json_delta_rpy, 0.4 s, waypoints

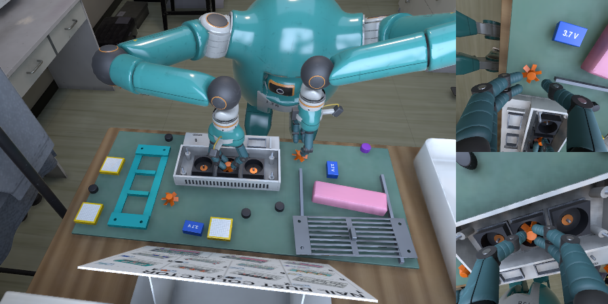R 435 -160 848, 0 0 -100, -22 -98 0, 9, tips 0 -17 145, 12 8 146, -12 11 147. L 365 35 860, 0 0 -100, 99 16 0, 30, tips 0 24 145, 12 -23 146, -12 -23 146. Base. Camera 966 -76 1519, -64 -10 -76, -11 99 -3

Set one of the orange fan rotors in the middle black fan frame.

{"right": {"position": {"x": -0.1, "y": 0.0, "z": 2.2}, "grip": 0.20, "thumb": {"thumb_x": 0.0, "thumb_y": -5.7, "thumb_z": 0.0}, "index": {"index_x": 0.0, "index_y": 12.5, "index_z": -0.1}, "middle": {"middle_x": 0.0, "middle_y": 10.0, "middle_z": -0.1}}, "left": {"thumb": {"thumb_x": 0.0, "thumb_y": 0.3, "thumb_z": 0.1}, "index": {"index_x": 0.0, "index_y": -0.4, "index_z": 0.1}, "middle": {"middle_x": 0.0, "middle_y": -0.4, "middle_z": 0.1}}, "base": {"forward": -0.1, "left": 0.0, "turn_left": 0.0}}
